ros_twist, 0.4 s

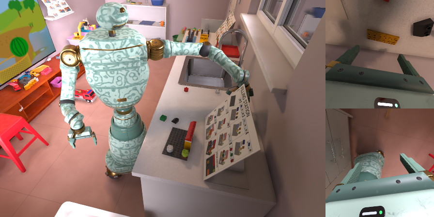R 362 -241 335, 0 0 -100, 0 -100 0, 110. L 401 744 492, 24 37 -90, -85 53 -1, 110. Base. Camera 1136 41 1196, -75 17 -64, 22 98 1

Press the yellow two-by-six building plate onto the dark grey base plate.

right_twist: {linear: {x: 0.000, y: 0.000, z: 0.000}, angular: {x: 0.00, y: 0.00, z: 0.00}}
right_gripper: {position: 0.110}
left_twist: {linear: {x: -0.003, y: -0.003, z: -0.018}, angular: {x: 0.00, y: 0.01, z: -0.01}}
left_gripper: {position: 0.110}
cmd_vel: {linear: {x: 0.000, y: 0.000}, angular: {z: 0.000}}
